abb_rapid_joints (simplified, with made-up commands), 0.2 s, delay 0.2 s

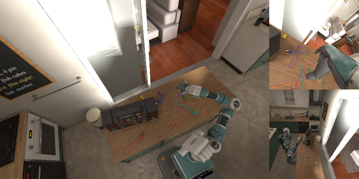R joints 109 61 -73 114 -99 96 -125, 498 -210 1230, 2 2 -100, 100 -8 2, 56, tips 15 -2 125, 15 95 126, 6 43 74, -10 40 66, -21 39 60. Torso joints 707. Base. Camera 100 246 2213, 53 -9 -84, -39 -91 -14
MoveAbsJ [109.3,61.1,-72.6,113.8,-99.2,95.7,-124.7], v10, fine, tool0;
g_MoveTo 56.3;
Set_thumb [15.4,-2.1,124.8];
Set_index [15.4,95.0,125.6];
Set_middle [6.2,43.4,74.4];
Set_ring [-9.7,39.9,66.3];
Set_little [-21.5,39.1,59.7];
Set_torso [707.5];
Set_base [0.0,0.0,0.0];

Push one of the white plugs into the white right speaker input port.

MoveAbsJ [100.6,68.4,-76.1,114.6,-112.2,86.3,-114.8], v300, fine, tool0;
g_MoveTo 41.3;
Set_thumb [15.3,6.0,124.6];
Set_index [15.5,85.8,125.7];
Set_middle [6.2,43.4,73.9];
Set_ring [-9.8,39.9,66.1];
Set_little [-21.3,39.1,59.7];
Set_base [-0.1,-0.1,0.0];
